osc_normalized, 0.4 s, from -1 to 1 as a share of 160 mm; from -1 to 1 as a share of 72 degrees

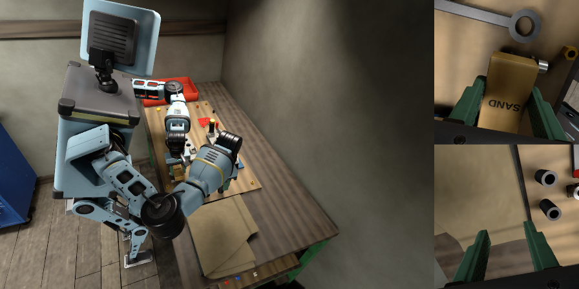R 439 -381 204, 1 0 -100, 2 100 0, 41. L 311 -148 53, 0 0 -100, -100 -1 0, 49. Base. Camera 164 -873 903, 32 67 -67, 93 -35 9

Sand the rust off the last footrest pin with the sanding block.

[0.000, 0.000, 0.000, 0.000, 0.000, 0.000, 0.25, -0.001, -0.084, 0.001, 0.000, 0.000, 0.000, 0.29, 0.000, 0.000, 0.000]
